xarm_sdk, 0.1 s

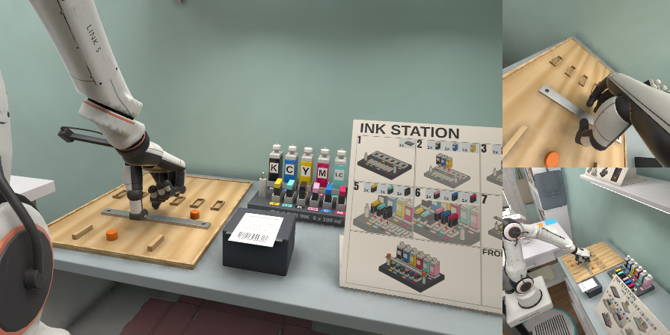R 554 138 22, 0 -2 -100, 100 2 0, 19, tips 24 38 155, 24 95 156, 9 62 105, -14 57 94, -30 56 85. Base. Camera -72 -251 347, 93 23 -28, 24 -97 2
arm.set_servo_cartesian([553.9, 138.4, 22.4, -179.9, 0.9, 90.9])
arm.set_gripper_position(116)
arm.move_thumb(23.7, 38.4, 155.0)
arm.move_index(24.3, 94.8, 156.2)
arm.move_middle(9.1, 61.9, 105.2)
arm.move_ring(-14.1, 57.0, 93.9)
arm.move_little(-30.3, 55.6, 85.0)
base.move(0.0, 0.0, 0.0)

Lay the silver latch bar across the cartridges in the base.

arm.set_servo_cartesian([554.9, 137.1, 22.6, -179.9, 0.9, 90.9])
arm.move_index(24.3, 94.9, 156.1)
arm.move_middle(9.1, 61.9, 105.3)
arm.move_little(-29.9, 55.7, 84.3)
base.move(-0.1, 0.0, 0.0)
